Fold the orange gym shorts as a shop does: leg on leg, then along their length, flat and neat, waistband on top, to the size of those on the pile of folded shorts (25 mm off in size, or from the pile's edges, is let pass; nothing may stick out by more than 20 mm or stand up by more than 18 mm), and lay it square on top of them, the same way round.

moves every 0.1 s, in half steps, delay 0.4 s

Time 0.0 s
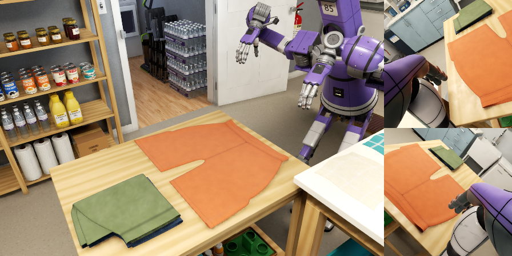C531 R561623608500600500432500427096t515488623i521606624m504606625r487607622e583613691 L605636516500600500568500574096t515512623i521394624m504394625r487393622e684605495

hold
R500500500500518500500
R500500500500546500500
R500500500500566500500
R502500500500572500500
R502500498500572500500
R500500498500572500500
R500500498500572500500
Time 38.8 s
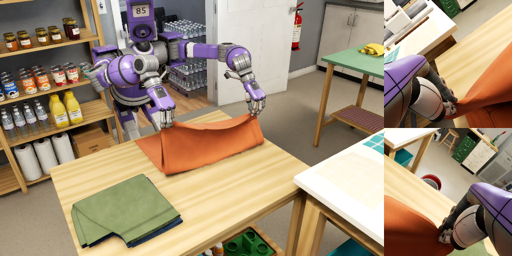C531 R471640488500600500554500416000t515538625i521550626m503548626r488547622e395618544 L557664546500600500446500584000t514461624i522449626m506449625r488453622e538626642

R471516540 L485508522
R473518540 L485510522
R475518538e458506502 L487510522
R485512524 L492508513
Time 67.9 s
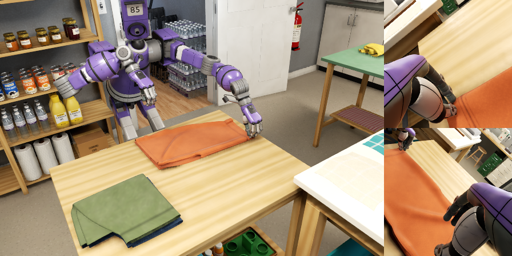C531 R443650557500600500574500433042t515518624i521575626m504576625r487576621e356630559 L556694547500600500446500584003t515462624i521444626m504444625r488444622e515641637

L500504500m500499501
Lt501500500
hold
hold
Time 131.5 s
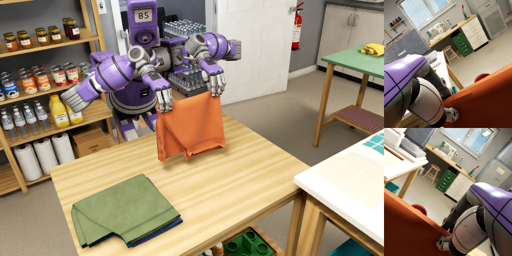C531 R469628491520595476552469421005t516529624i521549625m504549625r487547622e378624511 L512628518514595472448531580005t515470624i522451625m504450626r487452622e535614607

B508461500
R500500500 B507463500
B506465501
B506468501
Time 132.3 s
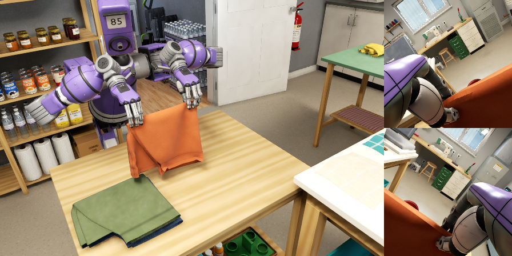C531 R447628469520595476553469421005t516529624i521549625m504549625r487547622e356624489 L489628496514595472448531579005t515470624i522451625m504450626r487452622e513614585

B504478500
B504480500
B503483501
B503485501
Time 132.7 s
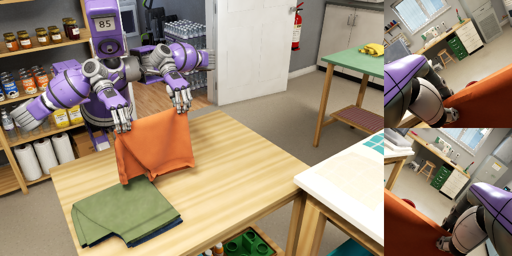C531 R439628461520595476553469421005t516529624i521549625m504549625r487547622e348624480 L481628488514595472448531579005t515470624i522451625m504450626r487452622e505614577

B502489500
B502492500
B501495500
hold
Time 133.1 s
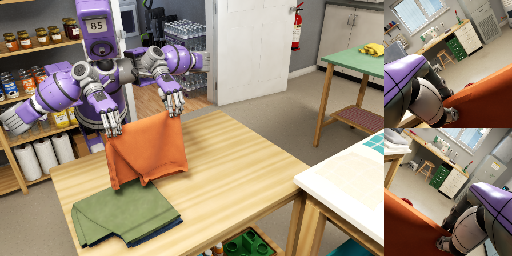C531 R434628455520595476553469421005t516529624i521549625m504549625r487547622e343624475 L476628482514595472448531579005t515470624i522451625m504450626r487452622e499614572

B500499500
B500498500
hold
B501497500
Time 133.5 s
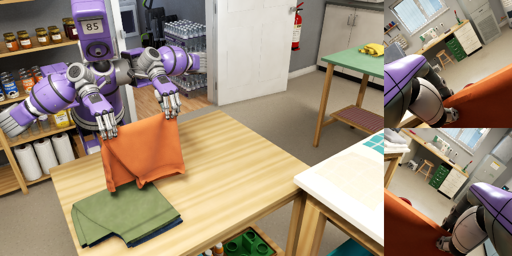C531 R431628453520595476553469421005t516529624i521549625m504549625r487547622e341624473 L473628480514595472448531579005t515470624i522451625m504450626r487452622e498614571

B501496500
B501494500
B501494500
B501493500
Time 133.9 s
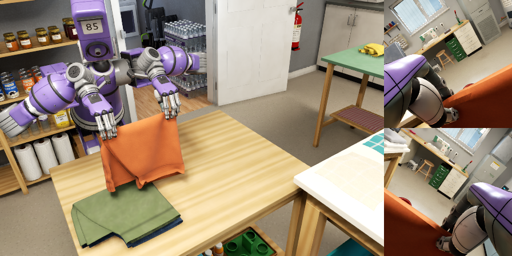C531 R431628452520595476553469421005t516529624i521549625m504549625r487547622e341624473 L473628480514595472448531579005t515470624i522451625m504450626r487452622e497614570

B501493500
B501492500
B502491500
B502490501
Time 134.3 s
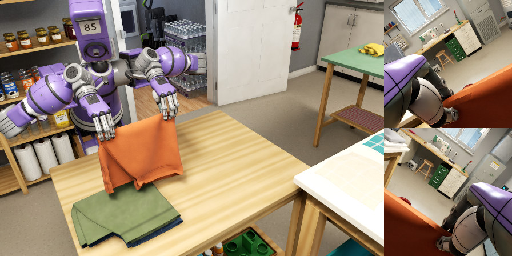C531 R429628451520595476553469421005t516529624i521549625m504549625r487547622e339624471 L471628478514595472448531579005t515470624i522451625m504450626r487452622e495614568

B502490501
B502490500
B502490500
B502489500
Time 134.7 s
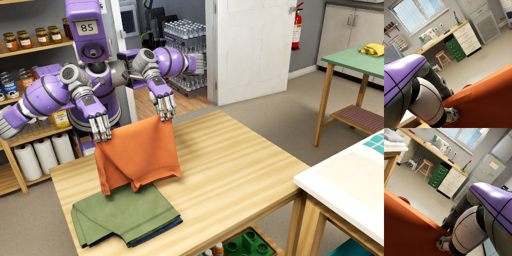C531 R427628449520595476553469421005t516529624i521549625m504549625r487547622e337624469 L469628476514595472448531579005t515470624i522451625m504450626r487452622e493614566

B502489500
B502488500
B502489500
B502489501
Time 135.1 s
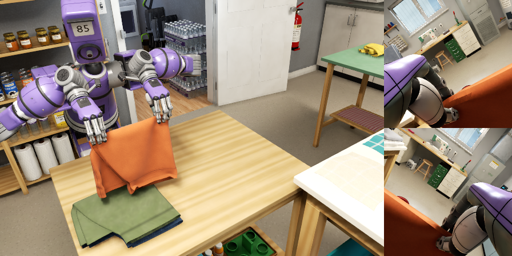C531 R424628445520595476553469421005t516529624i521549625m504549625r487547622e334624466 L466628473514595472448531579005t515470624i522451625m504450626r487452622e490614563

B502489501
B502489500
B502490500
B502490500
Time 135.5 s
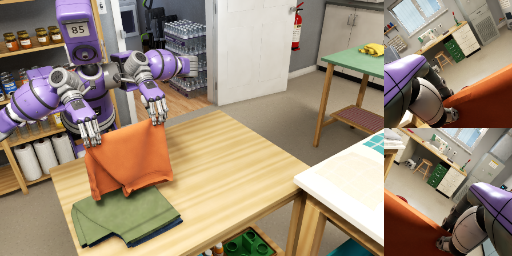C531 R421628442520595476553469421005t516529624i521549625m504549625r487547622e330624462 L463628469514595472448531579005t515470624i522451625m504450626r487452622e486614560

B502490500
B502491500
B501492500
B501492500
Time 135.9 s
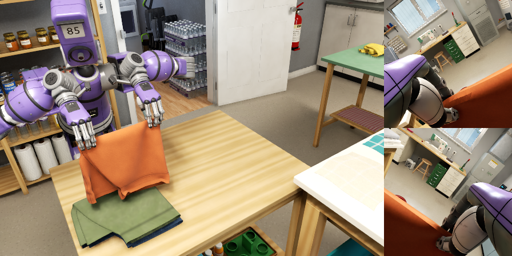C531 R418628439520595476553469421005t516529624i521549625m504549625r487547622e327624459 L460628466514595472447531579005t515470624i522451625m504450626r487452622e483614557

B501493500
B501494501
B501495501
B501495500
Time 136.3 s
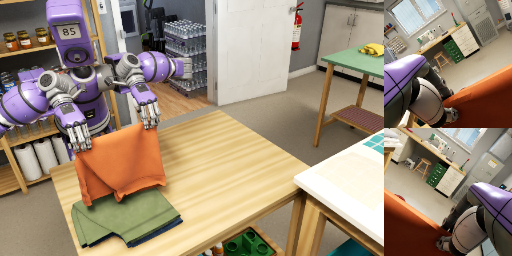C531 R415628436520595476553469421005t516529624i521549625m504549625r487547622e325624457 L457628464514595472447531579005t515470624i522451625m504450626r487452622e481614554

hold
B501498500
B500499500
hold
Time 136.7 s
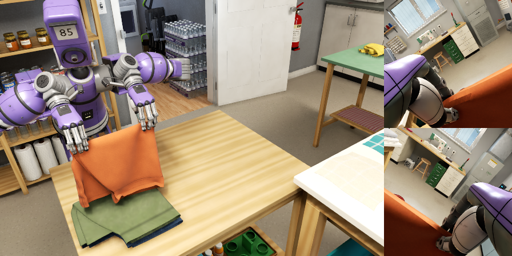C531 R414628435520595476553469422005t516529624i521549625m504549625r487547622e323624455 L456628462514595472447531579005t515470624i522451625m504450626r487452622e479614553

hold
hold
hold
hold
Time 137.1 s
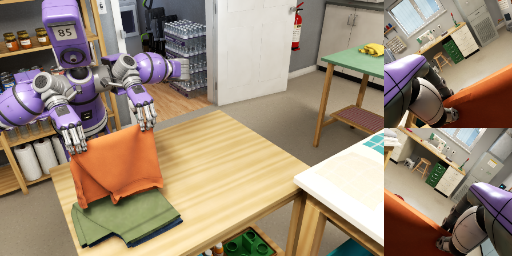C531 R413628434520595476553469421005t516529624i521549625m504549625r487547622e323624455 L455628462514595472447531579005t515470624i522451625m504450626r487452622e479614552

hold
hold
hold
hold
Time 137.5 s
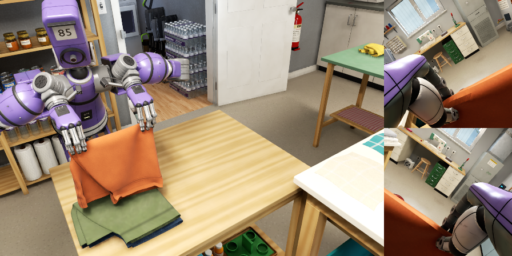C531 R413628434520595476553469421005t516529624i521549625m504549625r487547622e323624455 L455628462514595472447531579005t515470624i522451625m504450626r487452622e479614552

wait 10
R506500485 L505500489500498500500
R514500468 L509500477500496500500
R523500450500498500500 L520500457
R530500439498498498500 L528500441498500498500
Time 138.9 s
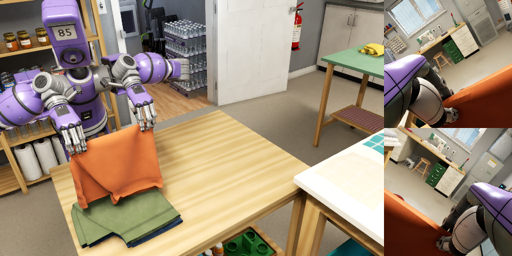C531 R413628434520595476553469421005t516529624i521549625m504549625r487547622e323624455 L455628462514595472447531579005t515470624i522451625m504450626r487452622e479614552

R540500426495500497500 L540500426495500497500
R546500415495500495500 L546500415493500495500e474502457
R551502406493500495500 L551500408493500495500e469500456
R551504406491500495500 L551502408491500495500e465502453
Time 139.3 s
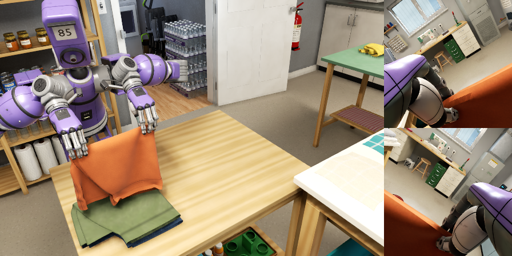C531 R417628425521595476554468422005t516529624i521549625m504549625r487547622e326625454 L458628454515595472446531578005t515470624i522451625m504450626r487452622e476615548

R552508410491500495500 L552506410491500495500e460506447
R549510416493500495500 L551510416493500495500e456508448
R546516425493500495500 L548516424493500495500e455508452
R541526435 L544526437493500497500
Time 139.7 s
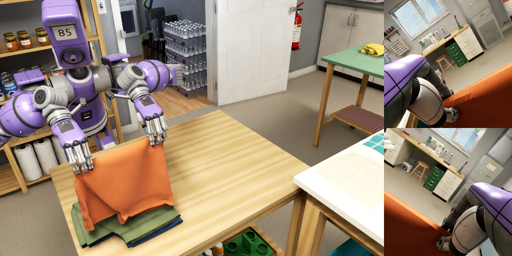C531 R427628407523593473553464423005t517529624i521549625m504549625r487547622e336625454 L468629435517593469447535577005t515470624i522451625m504450626r487452622e470615538

R533534451495500497500 L533534451
R523538466 L523538466
R510542484 L512540484
R500540500 L500540500498500498500
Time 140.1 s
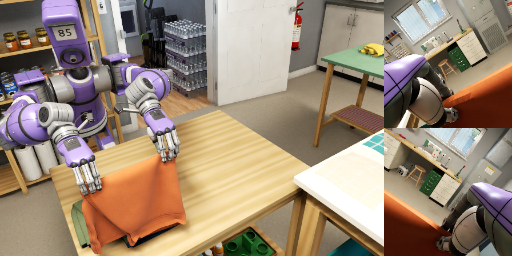C531 R436632391525592470553461424005t517529624i521549625m504549625r487547622e349625456 L478632420519592466448539576005t515470624i522451625m504450626r487452622e460617528

R488538518e464524491 L488538518
R478534529 L480536529
R471532540 L473530540
R468530547 L468530547
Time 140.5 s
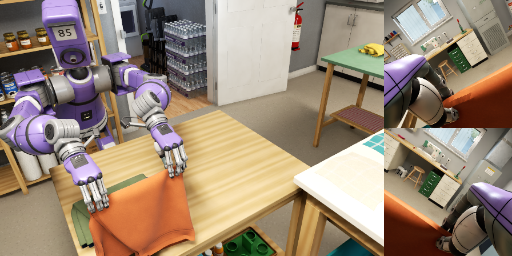C531 R439641387526591469552460425005t517529624i521549625m504549625r487547622e352629457 L481640416520592465448540575005t515470624i522451625m504450626r487452622e458621526

R465530552 L465528552e538516539
R461530554 L461530554e534514538
R460532556 L460530556e532514540
R460534556 L460536556e527518534
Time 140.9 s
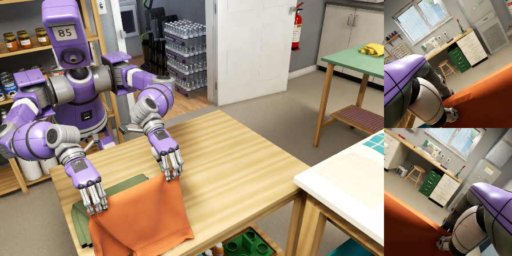C531 R435647395526591468552459425005t517529624i521549625m504549625r487547622e341634455 L476647423520591464448541575005t515470624i522451625m504450626r487452622e466626533

R462536556 L462536556e523518531
R460540556 L462540556e518522528
R460544556 L462544556e516524528
R461546554 L461546554e514524526
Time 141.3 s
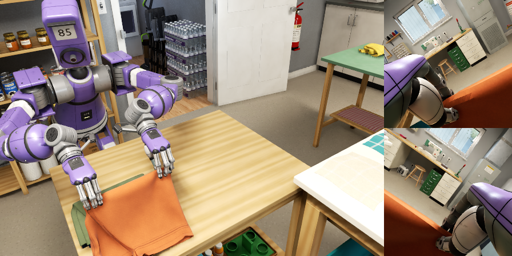C531 R427654406526591468552459425005t517529624i521549625m504549625r487547622e329640455 L468654434520591464448541575005t515470624i522451625m504450626r487452622e473630541

R463550554 L463548552e511524523
R465550552502500502500 L463550552502500502500e509526521
R465548550 L465550550504500501500e507526517
R467546549503500504500 L467548549e504524516
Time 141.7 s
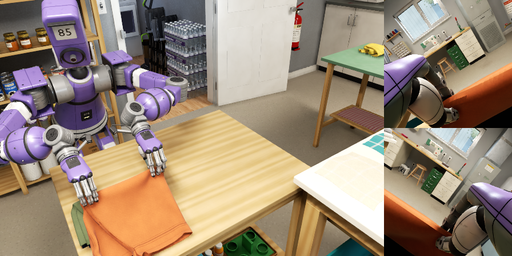C531 R419662417526591468552459425005t517529624i521549625m504549625r487547622e319644457 L460662446520591464448541575005t515470624i522451625m504450626r487452622e477634547

R468546547505500503500 L468546545505500503500
R471542540505500503500 L471540540505500503500
R475538536505500503500 L475536536507500503500
R480530529505500503500 L478530531505500503500
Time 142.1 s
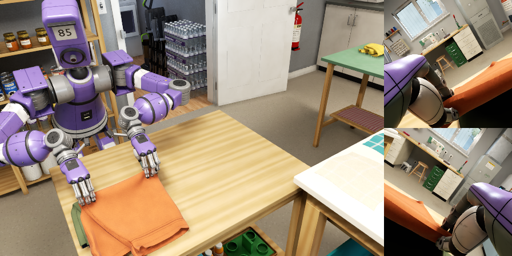C531 R412673428525592469552460425005t516529624i521549625m504549625r487547622e311648459 L453673456520592465448540576005t515470624i522451625m504450626r487452622e478640551

R483522525507500505500 L483524525505500503500
R486516518 L488518518505500503500
R493508509 L493506509
hold
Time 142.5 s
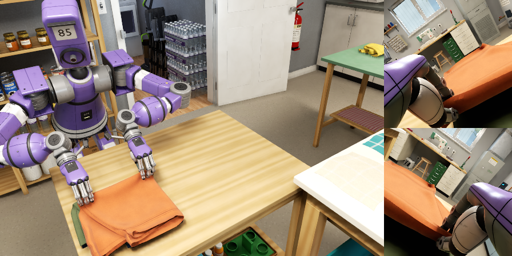C531 R407680435524593472553463423005t516529624i521549625m504549625r487547622e306651462 L448680464518593468447536577005t515470624i522451625m504450626r487452622e479644553

hold
L500500500t501485496
hold
hold
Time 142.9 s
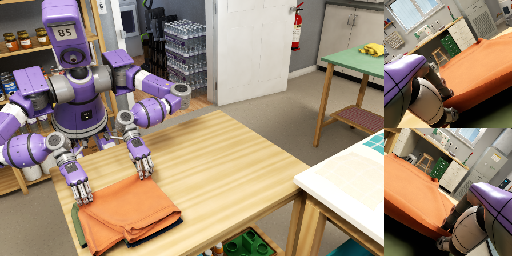C531 R405683438522594474553466423005t516529624i521549625m504549625r487547622e305652462 L446682466516594470447534577005t515470624i522451625m504450626r487452622e479646554

R499504504 L497504505
R495510511502500502500 L495510509502500502500
R494514513 L494514513e503500504
R494514513502500502500e496498501 L494514513502500502500
R495512509502500502500 L495512511502500502500
R495508507504500501500 L497510508504500501500
R497508505 L499508504504500501500
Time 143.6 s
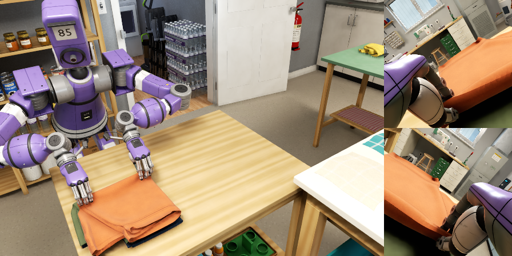C531 R404684439522594474554467422005t516529624i521549625m504549625r487547622e304652462 L445684467516594471446533578005t515470625i522451625m504450626r487452622e479646554

R498504502502500502500 L498504502
hold
hold
hold
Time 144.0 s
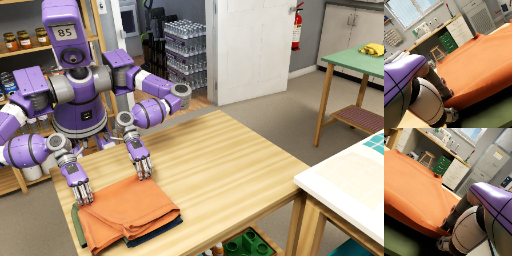C531 R403686441521595476554468422005t516528624i521549625m504549625r487547622e304652463 L445686469515595472446531578005t515471625i522451625m504450626r487452622e479646555

hold
R498502502505500503500t500512497i500494498m500498499r500502500 L498502502503500504500t501487496i498507497m500503498r500499500
R497502505507500505500t499505498i500504500m500507500r500508500 L499502504507500505500t501494498i499496500m499494500r500492500
R497502505509500505500t499498500i500514501m500517501r499518500 L497500505509500505500t500502499i500485500m500483500r500483500
R497500505509500505500t499495500i500518501m500514500r500520500 L497500505509500505500t500506500i499482500m500486500r500482499
R497498505509500507500i500520499m500516499r500514500 L497498505509500507500t500507501i499484499m500485500r501487499
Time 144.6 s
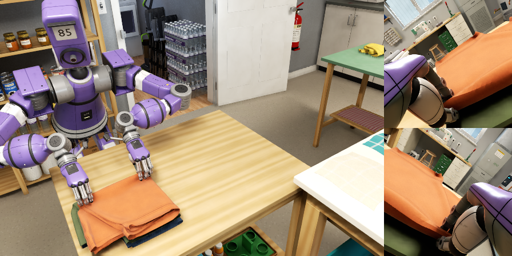C531 R403686441520595477554470422006t516529624i521549625m504549625r487548622e304652462 L444686469514595473446530579005t515471625i522450625m504450626r487452622e479646555

R497498505507500507500i500516497m500508499 L497498505507500507500m500492500r501493499
R497498507507500505500i500505499m500504500 L495496507507500505500t500501500i500498500m500496500
R497496507509500505500i500499500m500500501 L495496507509500505500r500499500
R495496509509500507500t500503500i500502501m500501501r500499500 L495496507509500507500m500501500
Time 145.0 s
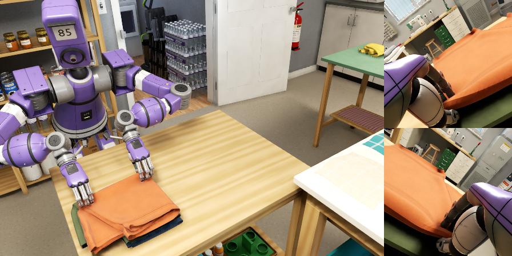C531 R402686442516597483555477420026t515525624i521566626m504566625r487568622e305651462 L443686471510597479445523580027t515475624i521432625m504434625r487433621e479645554

R493496509509500507500t500508499i500501500m500499500 L495498507507500507500i500501500
R494498511507500505500t500512498i500498500m500498499 L493498509507500505500
R493498509507500505500t501512497i500495499m500497499r500499500 L492498511509500505500
R492498511507500505500t500493501i500497500m500499500r500501500 L492498511
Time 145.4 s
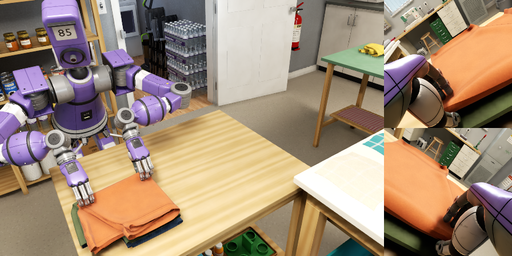C531 R401686444512599488556484419032t515524624i521572625m504571625r487570622e306650461 L442686472506599485444516581031t515476624i521430625m504430625r488430621e479644554

R492498511 L492500513505500503500
R490500514502500502500i500500501 L490500514
R490502514 L490502516
R490504514 L490504514m500501500
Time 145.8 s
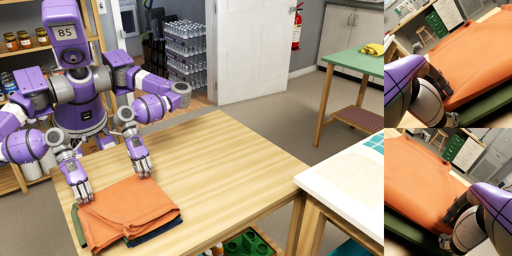C531 R400685446508599494556490418019t516535622i521570625m504569625r487569622e306649461 L441685474503599490444510582030t515476624i521431625m504430625r488430621e479644554

R492506513 L492506511e502496502
R493508509 L495508509
R497510507i500499499 L497508507
R498510502i500498499 L499510504m500502499
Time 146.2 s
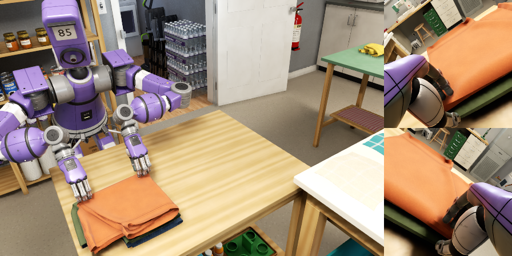C531 R398685449508600494557491418031t515524624i521570626m504569625r487570622e305649461 L439685477502600490443509582030t515476624i521430625m504430626r488430621e479644554

R500510500 L498510502
R500508500i500499500m499500500 L500510500
hold
Rm500501501
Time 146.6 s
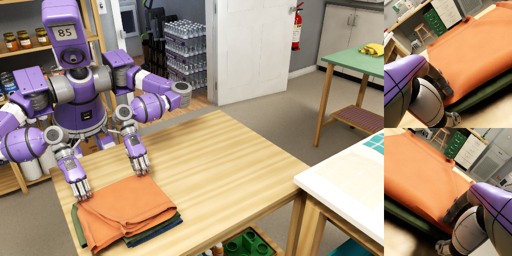C531 R397687450508600494557491418030t515524624i521569625m504569625r487570622e304649462 L438686478502599490444510582030t515476624i521431625m504430625r488430621e480644555

Rm500501501
Lm500501501r500499501
Ri500499501
Rt500503500i500498501m500498501r500496500 L500506502t500497500i500502500m500502501r500502501
R498498498t500505500i500495500m500496500r500494500 L498498500t500495500i500505500m500504500r500505500
R495486497t500505500i500493500m500495500r500494499 L498488498m500505500r500506500
R497474496502500502500t500505500i500493500m500495500r500494499 L498474498505500503500t500496500i500505500m500505500r500506500
R500462498504500501500t500504500i500494500m500495500r500494500e507478493 L500462498505500503500t500496500i500505500m500505500r500506500
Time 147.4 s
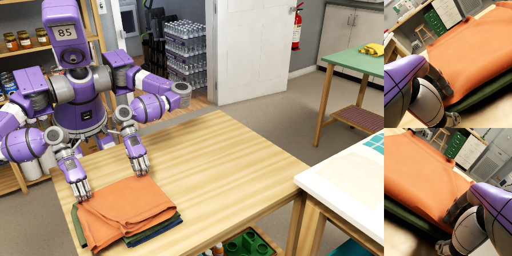C531 R397687450508599494557490418029t515525624i521569626m504569625r487569622e304649462 L438687478503599490444510582029t515475624i521431625m504431625r488431622e479644555

R500452500505500503500t500504500i500493499m500495500e511472490 L500450500505500503500t500496500i500505500m500505500r500506500
R502440500505500503500t500504500m500495500r500496500e512470488 L500442498t500496500i500505500m500505500
R502434498505500503500t500504500m500496500e514468488 L502434498504500501500t500496500i500505500m500505500
R503430495505500503500t500501500m500499500r500497500 L503430495505500503500i500502500m500501500r500502500
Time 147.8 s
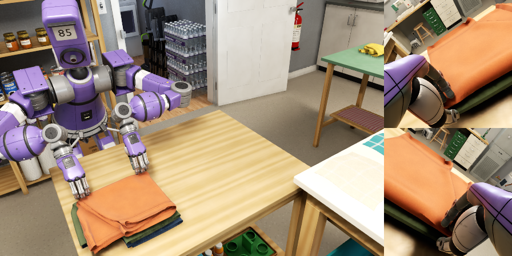C531 R396682450507600496557492418016t515531624i521561626m504562625r487561621e304647461 L438682478501600492443507582018t515469624i521437625m504437625r488439622e479642554

R505426493505500503500t500505498i500497499m500499499r500499500 L505426493507500505500t500495499i500503499m500501500r500501500
R507428491507500505500t499502500i500500501m500499500 L505428491507500505500t500498500i500501500m500501500
R507432491509500505500t500502499i499500500m500499500 L507432491509500505500t500498499i500502499e494456487
R507438491509500505500t500505499i500498499m500498500 L507440491509500505500t500494498i500504499m500502499e494460489
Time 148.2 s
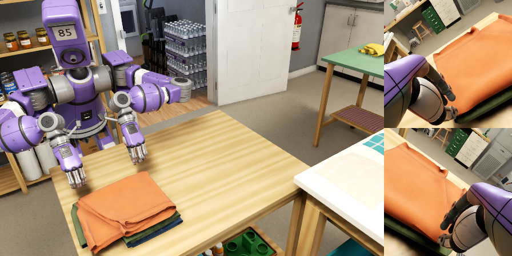C531 R396669450505600499557496418007t516535624i521556625m504557625r487557622e307640459 L438669478499600495443504582007t515465624i521443626m504442625r488443622e480635552

R505452493507500505500t500500501i500501500m500499500 L505452491507500505500t500500501i500499500m500501500e495470491
R503468495 L503468493505500503500t500502501i500498501
R502486498502500502500m500501500 L502484498
Rt500499500
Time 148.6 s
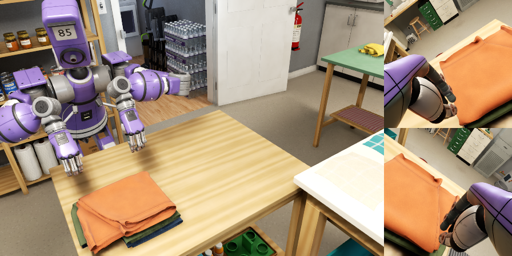C531 R398655448502600504557502418002t515539623i521554625m504556625r487557622e312634456 L439655477496600500443497582001t515461623i521446624m504443625r488444622e478626549

R500500500
hold
hold
hold
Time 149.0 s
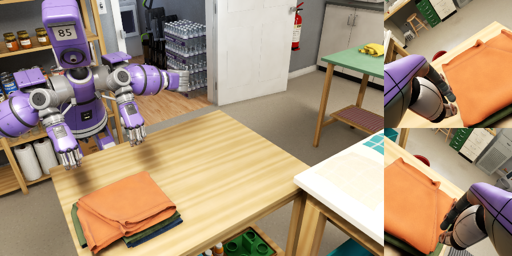C531 R398651448500600507557505418004t515537624i521556625m504557625r487557622e315632456 L439651476494600502443495582004t515463624i521444625m504444625r488444622e478624548

R502500498 L502502498
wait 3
R511508490500498500500 L508506489500502500500
R525514480500496500500 L519514477498504500500
R538522470500494498500 L529522465498508502500
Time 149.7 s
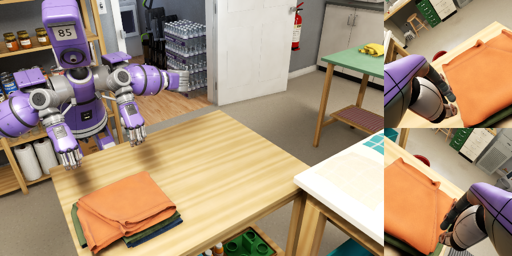C531 R398651447500600506557505418004t515537624i521556625m504557625r487557622e315632456 L439651476494600502443495582004t515463624i521444625m504444625r488444622e478624548

R542526468500492498500 L535526461498508500500
R547530465499490496500 L536530454498508500500
R553534460499490496500 L537534450496510501500
R555538458499490496500 L541538448496510501500
R557540458499490496500e536512499 L543540447496510501500e495518493
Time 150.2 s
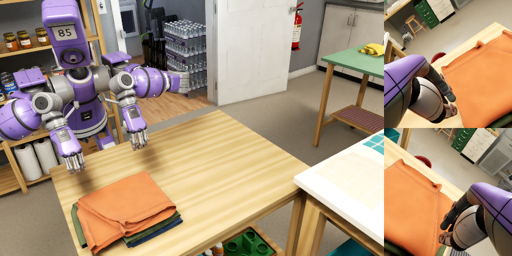C531 R404654443501600506559505420004t515537624i521556625m504557625r487557622e319634455 L444654471494600502446495584004t515463624i521444625m504444625r488444622e478627548

R556542456497490496500 L545542445496510501500e492516489
R556544456497490496500 L543544445494510501500
R555546458499490496500 L541546448496510501500
R551546460499490496500 L540546452496510501500
